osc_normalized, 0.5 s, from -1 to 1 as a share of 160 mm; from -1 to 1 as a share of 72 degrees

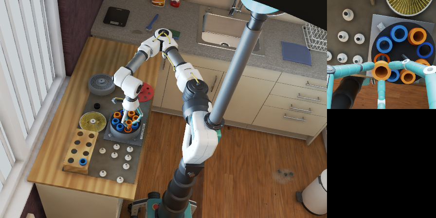R 313 -250 155, 0 0 -100, -53 -85 0, 32, tips 0 -22 198, 19 11 199, -20 11 199. Base. Camera 387 828 1610, -14 -62 -77, -99 5 14

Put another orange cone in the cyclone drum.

[0.003, -0.005, -0.247, 0.002, -0.004, 0.000, 0.81, 0.000, -0.031, 0.013, 0.035, 0.026, 0.019, -0.034, 0.015, 0.022, 0.000, 0.000, 0.000]
